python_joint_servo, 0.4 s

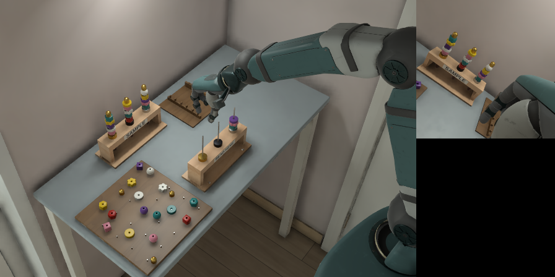R joints -7 16 113 14 4, 597 86 184, 0 5 -100, 100 6 0, 16, tips 15 25 125, 16 68 126, 6 44 74. Torso joints 581. Base. Camera -91 673 1090, 51 -44 -74, -64 -76 2
arm.servo_j([-0.126, 0.271, 1.968, 0.252, 0.077])
arm.gripper.move(0.016)
arm.move_thumb(0.015, 0.025, 0.125)
arm.move_index(0.016, 0.068, 0.126)
arm.move_middle(0.006, 0.044, 0.074)
torso.move(0.581)
base.move(0.000, 0.000, 0.000)

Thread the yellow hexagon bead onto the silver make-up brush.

arm.servo_j([-0.295, 0.400, 1.878, 0.203, -0.010])
